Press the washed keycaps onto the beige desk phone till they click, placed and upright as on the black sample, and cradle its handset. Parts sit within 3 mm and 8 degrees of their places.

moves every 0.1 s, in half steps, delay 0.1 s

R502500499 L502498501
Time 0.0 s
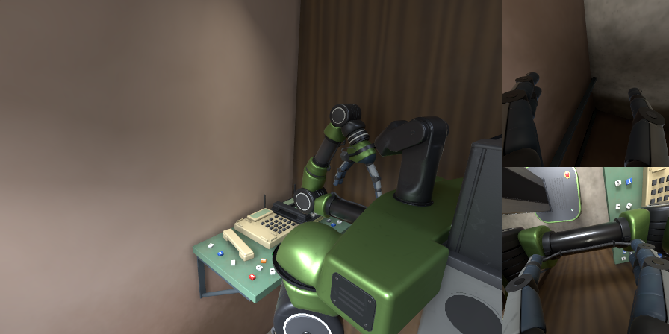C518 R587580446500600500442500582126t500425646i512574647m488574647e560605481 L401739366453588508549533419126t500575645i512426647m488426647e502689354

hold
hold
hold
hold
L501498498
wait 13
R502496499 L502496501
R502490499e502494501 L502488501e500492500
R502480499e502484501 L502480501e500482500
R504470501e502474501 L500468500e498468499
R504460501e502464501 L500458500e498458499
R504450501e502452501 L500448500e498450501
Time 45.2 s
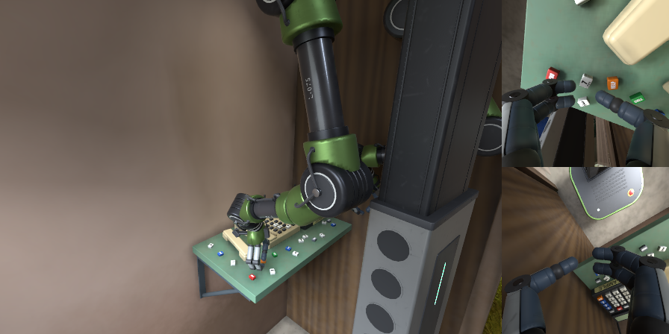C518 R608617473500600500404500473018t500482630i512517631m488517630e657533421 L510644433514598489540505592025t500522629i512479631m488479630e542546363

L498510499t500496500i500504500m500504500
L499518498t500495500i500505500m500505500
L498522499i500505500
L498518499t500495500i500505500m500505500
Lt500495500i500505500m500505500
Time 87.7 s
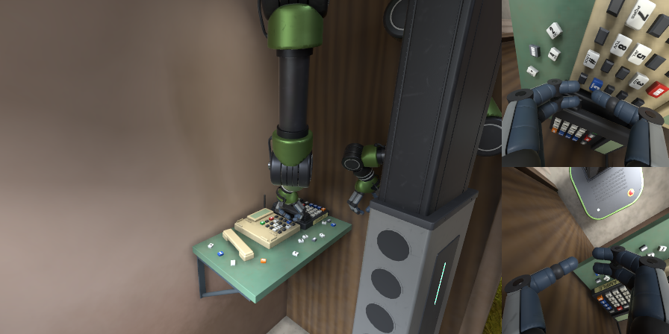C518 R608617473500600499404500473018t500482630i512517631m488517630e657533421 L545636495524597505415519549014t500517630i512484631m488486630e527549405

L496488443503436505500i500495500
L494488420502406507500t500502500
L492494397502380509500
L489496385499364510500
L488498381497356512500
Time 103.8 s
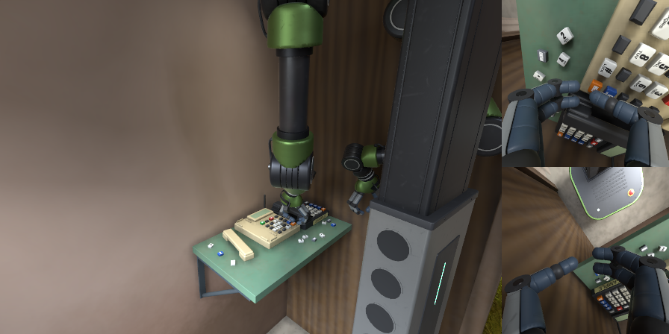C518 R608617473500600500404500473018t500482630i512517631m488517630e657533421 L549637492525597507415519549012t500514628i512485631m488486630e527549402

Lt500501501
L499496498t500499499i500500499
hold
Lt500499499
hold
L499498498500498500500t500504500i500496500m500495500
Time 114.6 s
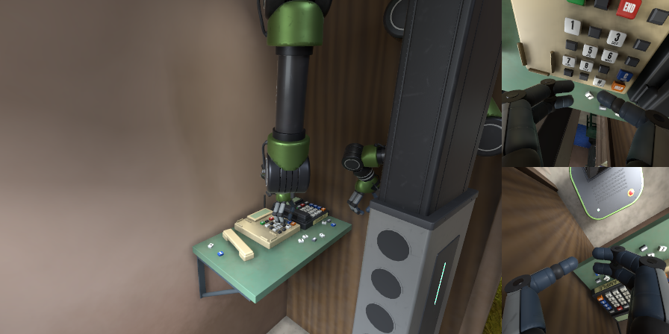C518 R608617473500600499404500473018t500482630i512517631m488517630e657533421 L539632482505598481564512576029t500524629i512477631m488477631e523550397

L604568482508518492500
L576566485506514493500
L544546491503508495500
L522524495
hold
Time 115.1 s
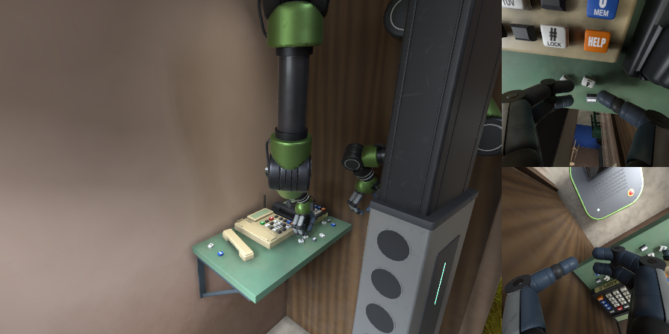C518 R608617473500600499404500473018t500482630i512517631m488517630e657533421 L557643479508598484572506569029t500524629i512477631m488477631e525550399

hold
hold
L498510499t500496500i500504500m500504500
L498520499t500495500i500505500m500505500
L498522499500502500500t500495500i500505500m500505500
L498518499t500495500i500505500m500505500
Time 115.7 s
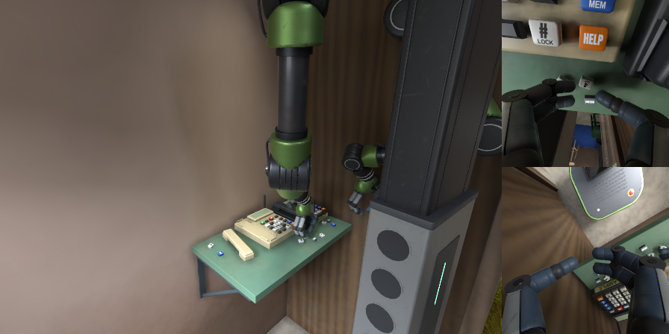C518 R608617473500600500404500473018t500482630i512517631m488517630e657533421 L557645479508598484572505569024t500521629i512480631m488480631e526550400

Lt500495500i500505500m500505500
Lt500495500i500505500m500505500
L501500498t500495500i500505500m500505500
L501500498t500500501i500501500m500505500
Lt500501500i500500499m500505500
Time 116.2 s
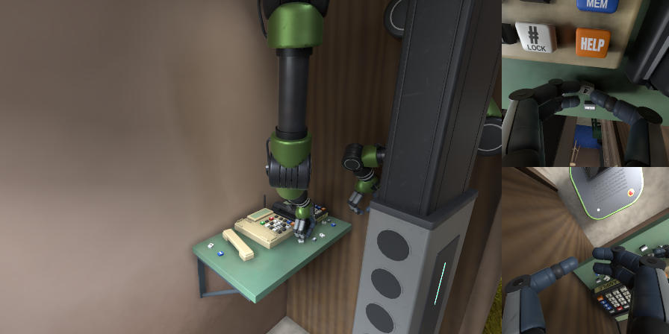C518 R608617473500600499404500473018t500482630i512517631m488517630e657533421 L557647479508598484573505568011t500515630i512486631m488487631e526550402

Lm500505500
Lm500505500
Lt500499500m500500499
Lt500497499i500502499m500500499
Lt500496498i500503499m500500499
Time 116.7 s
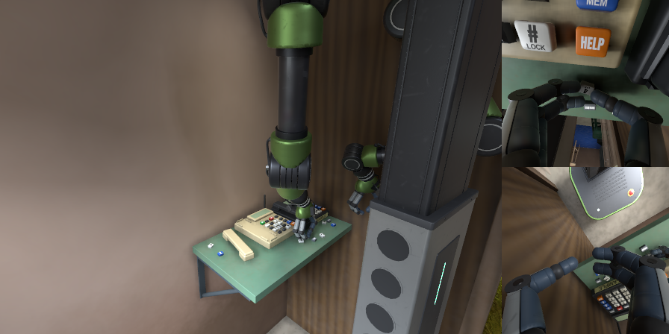C518 R608617473500600499404500473018t500482630i512517631m488517630e657533421 L557647479508598484573505568008t500515629i512485630m488493630e526550402

Lt500498499
hold
hold
L499496498t500499500
L498480499502504501500
L494454500502512501500
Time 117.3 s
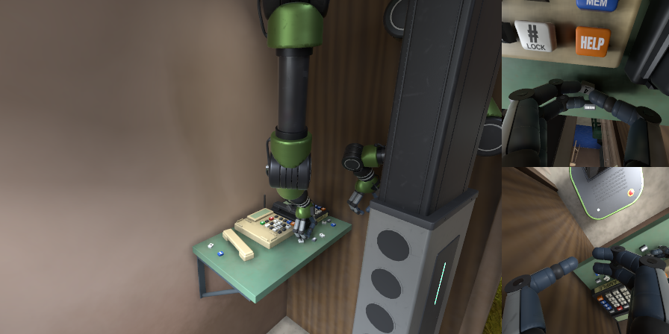C518 R608617473500600499404500473018t500482630i512517631m488517630e657533421 L557647479508598484573505568006t500513629i512486630m488493630e526550402

L487434501502528499500t500498499
L479424503501548498500
L468436504500572500500m500501500
L459458508502596501500t500497498i500503499
L450480510501616502500m500502499
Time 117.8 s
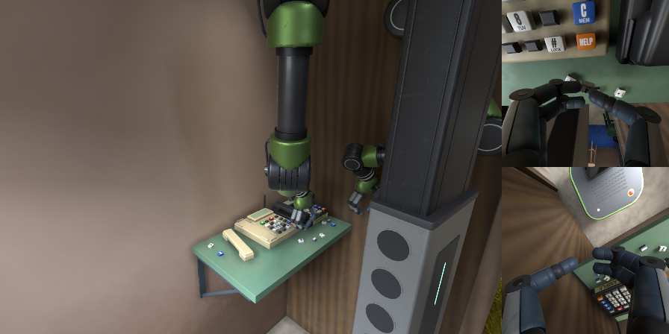C518 R608617473500600500404500473018t500482630i512517631m488517630e657533421 L554636480505599484586504550006t500513629i512486630m488493630e525550400

L446492510502628501500t500496498
L444498510501636502500i500504498
L440498507501640502500t500496498i500505498
L440498507501640504500m500501499
L440498507501640504500t500496498
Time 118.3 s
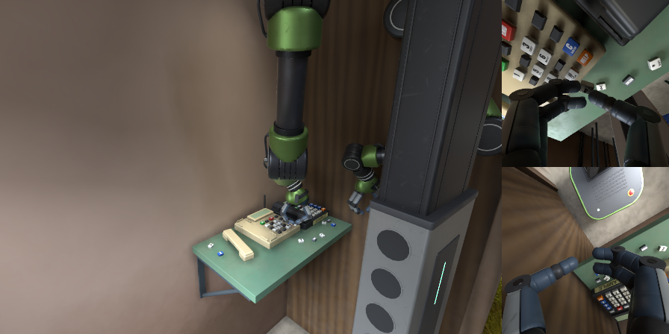C518 R608617473500600499404500473018t500482630i512517631m488517630e657533421 L543634482490599489594506467005t500513628i512486631m488495629e525547413

L440498507498640506500i500506497m500501500
L441498505498642506500
L441498505498640508500
L441498505498636508500
L445502504496624507500
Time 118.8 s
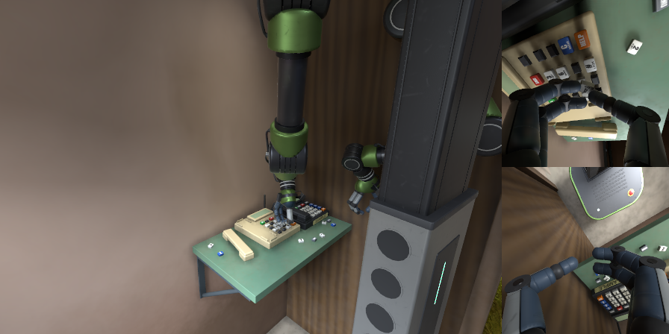C518 R608617473500600499404500473018t500482630i512517631m488517630e657533421 L531633484484599505525509404004t500512628i512486631m488496629e527545418

L452506502494606507500
L463510500493582504500
L472510503495560505500
L483508502495538503500
L492506500t500498499i500505497m500499500
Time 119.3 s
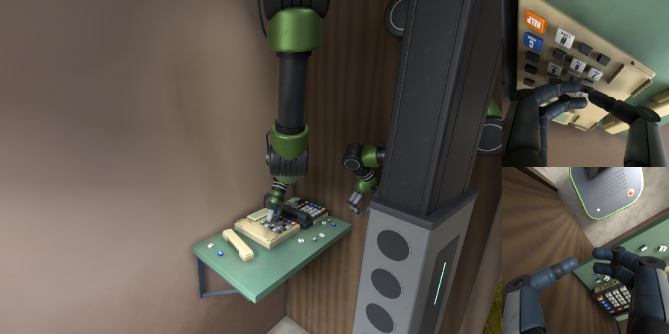C518 R608617473500600499404500473018t500482630i512517631m488517630e657533421 L522635485488598512457506410004t500512628i512486631m488496629e527547415

Lt500499500i500504498m500498501
hold
hold
hold
hold
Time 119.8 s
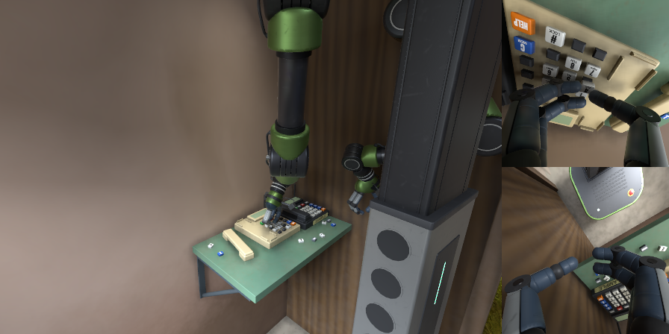C518 R608617473500600499404500473018t500482630i512517631m488517630e657533421 L521635486488599512449504414005t500513629i512486631m488494629e527546415

L499498498
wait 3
L501504496500498500500
L501510498502496501500
L501512498
L501512498
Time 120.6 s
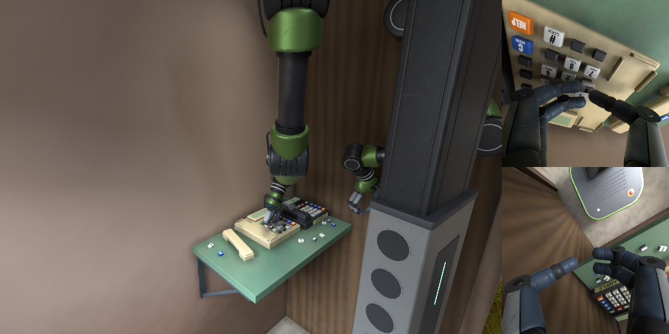C518 R608617473500600499404500473018t500482630i512517631m488517630e657533421 L521636485487598512450504413005t500513629i512486631m488494629e527546415

hold
hold
hold
hold
Li500502499
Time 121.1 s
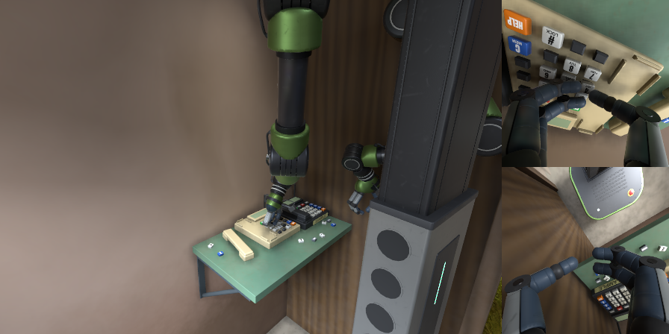C518 R608617473500600499404500473018t500482630i512517631m488517630e657533421 L521637485487598513451505413005t500513629i512486631m488494629e527546416

L499500498501500498500t500499500i500501500
L499492498505500495500t500501500i500499500m500499500
L500484500513502491500t500503500i500498500m500497500
L506482508520504489500t500504500i500496500m500496500
L512490516521504489500t500504500m500491501
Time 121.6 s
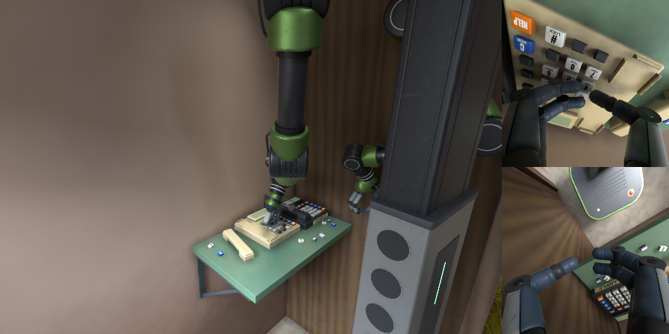C518 R608617473500600499404500473018t500482630i512517631m488517630e657533421 L521636486490598516450509414008t500515629i512485631m488493629e526547413

L512510516i500498500m500491501
L508528510
L503532503
L502522501502500499500
L502502501t500502503
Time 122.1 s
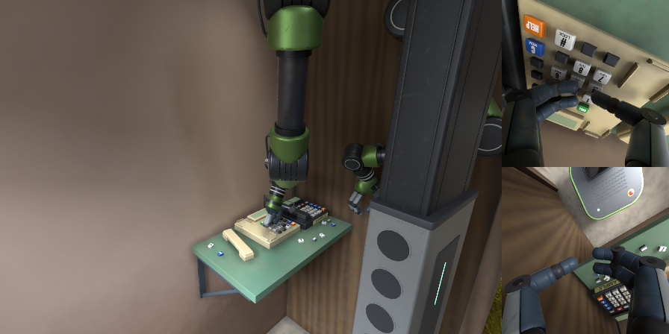C518 R608616473500600500404500473018t500482630i512517631m488517630e657533421 L522638488494597524450518415016t500516627i512483631m488484630e526548410

L504484501t500504505
L503480503
L502484501t500504504
Lt500501501
Lt500499499
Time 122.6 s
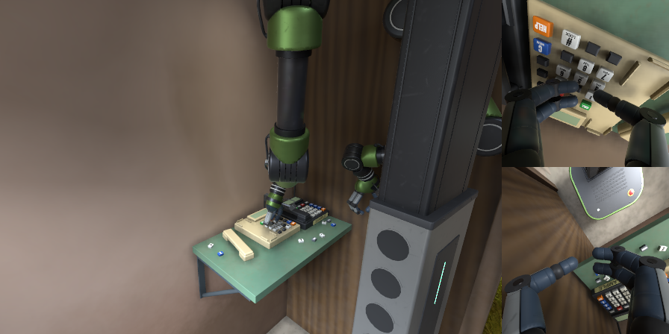C518 R608617473500600499404500473018t500482630i512517631m488517630e657533421 L523636489495597524450519416019t500519631i512483631m488483631e526548409

hold
hold
R491506510502488501500t500494500i500506500m500506501 L498496485498506499500
R481516524504474501500 L498490468496514499500
R463534546505446503500m500505500 L497482435494526498500
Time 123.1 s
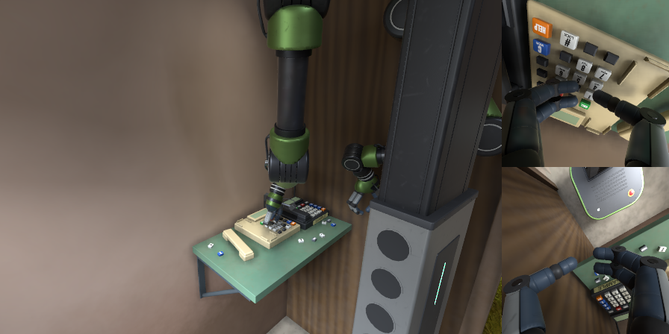C518 R608617473500600500404500472020t500481630i512518631m488518630e657533421 L523635488495597524449519416018t500518630i512483631m488483631e526548409

R446550562509420506500 L496472404490538499500
R428562568508398510500 L494464374487550501500
R418568561509386513500 L493458355485558502500
R406572541507380514500 L494456343483564502500
R400574517507380514500 L493454339482566504500
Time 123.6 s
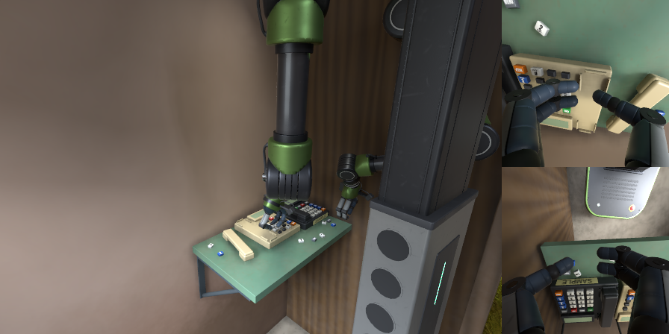C518 R595628486493600502438497422030t500476630i512523631m488523631e652537424 L522629466501599517426513434018t500518630i512483631m488483631e523551388

R396572495504382516500 L495454339482566506500
R398568477500390515500 L494454341483566508500
R414554473499410512500 L494456350483562508500
R436538475499436510500 L495460364486556507500
R463522484500462508500 L495470395490544506500
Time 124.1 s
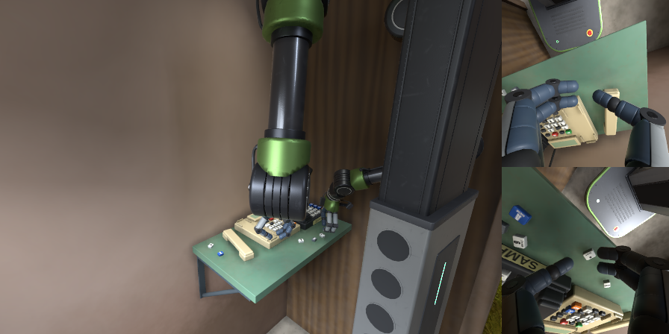C518 R576642484486599494508495400030t500476630i512523631m488523631e648541431 L521620434502600504404503472018t500518630i512483631m488483631e516546358

R482510491 L497478427493530504500
L499488458495518503500
L501494482498508501500
L502498494
hold
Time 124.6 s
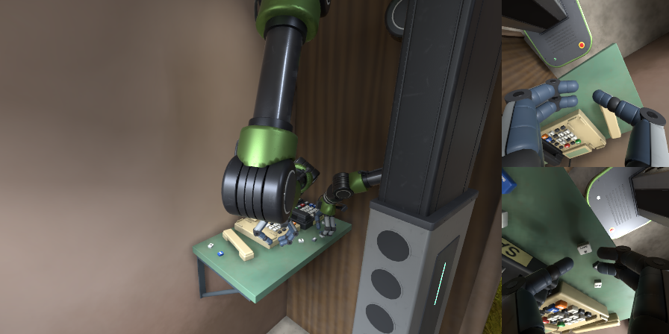C518 R572644483484598493520496402030t500476630i512523631m488523631e647542433 L521616422500600500401500490018t500518630i512483631m488483631e507540347

hold
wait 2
R500510500500502500500t500505500i500495500m500495500
R502518501
R500522500t500505500i500495500m500495500
R500516500501502498500t500505500i500495500m500495500
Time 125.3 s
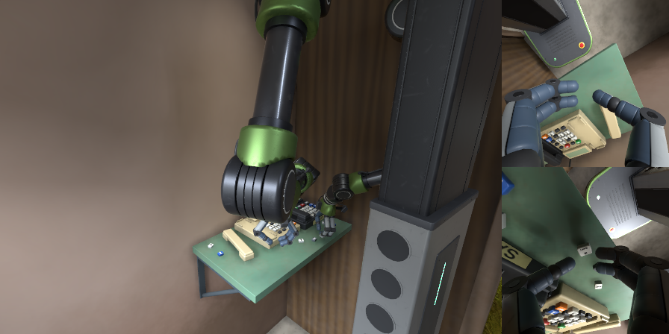C518 R572645483484598493519496402024t500479630i512520631m488520631e646542433 L521616422500600500401500489018t500518630i512483631m488483631e506540346

R500510500t500505500i500495500m500495500
Rt500505500i500495500m500495500
Rt500505500i500495500m500495500
Rt500505500i500495500m500495500
Rt500500499i500499499m500495500
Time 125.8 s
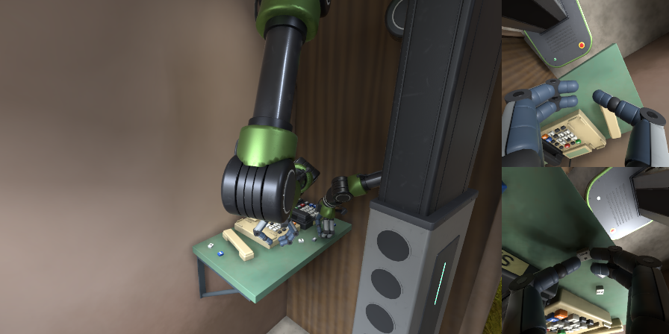C518 R572647483485599493518496402011t500486630i512514631m488513631e645542434 L521616422500600500401500489018t500518630i512483631m488483631e507540346

Rm500495500
Rt500499499m500495500
Rt500502499i500498499m500500499
Rt500504499i500497499m500500499
Rt500505498m500500499
